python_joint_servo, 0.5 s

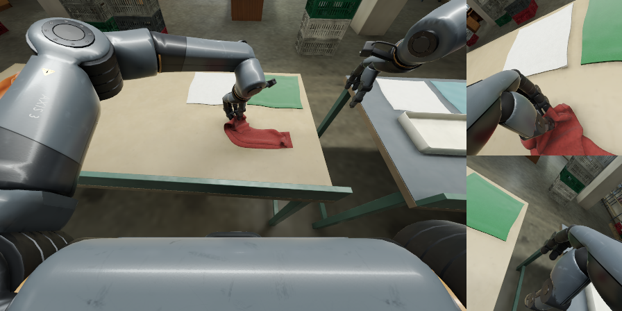R joints 115 107 -110 110 -98 62 -133, 529 -365 1000, -1 0 -100, 94 -33 -1, 70, tips 17 4 123, 27 90 125, 6 90 124, -16 90 121. L joints 97 30 -95 74 -105 77 -79, 599 -16 845, -9 -7 -99, -82 -56 12, 6, tips 17 -35 124, 24 -58 125, 6 -56 125, -13 -51 121. Torso joints 560. Base. Head 0 58. Camera 119 0 1301, 53 0 -85, 0 -100 0
right.servo_j([2.009, 1.876, -1.918, 1.924, -1.715, 1.082, -2.325])
right.gripper.move(0.070)
right.move_thumb(0.017, 0.004, 0.123)
right.move_index(0.027, 0.090, 0.125)
right.move_middle(0.006, 0.090, 0.124)
right.move_ring(-0.016, 0.090, 0.121)
left.servo_j([1.698, 0.522, -1.662, 1.284, -1.825, 1.352, -1.377])
left.gripper.move(0.006)
left.move_thumb(0.017, -0.035, 0.124)
left.move_index(0.024, -0.058, 0.125)
left.move_middle(0.006, -0.056, 0.125)
left.move_ring(-0.013, -0.051, 0.121)
torso.move(0.560)
base.move(0.000, 0.000, 0.000)
head.move(0.000, 1.012)

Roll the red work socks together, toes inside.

right.servo_j([2.009, 1.876, -1.918, 1.924, -1.715, 1.081, -2.325])
right.move_index(0.027, 0.090, 0.124)
right.move_ring(-0.016, 0.091, 0.121)
left.servo_j([1.812, 0.354, -1.775, 1.345, -2.010, 1.530, -1.071])
left.gripper.move(0.003)
left.move_thumb(0.017, -0.036, 0.123)
left.move_index(0.025, -0.057, 0.124)
left.move_middle(0.006, -0.055, 0.124)
left.move_ring(-0.013, -0.052, 0.121)
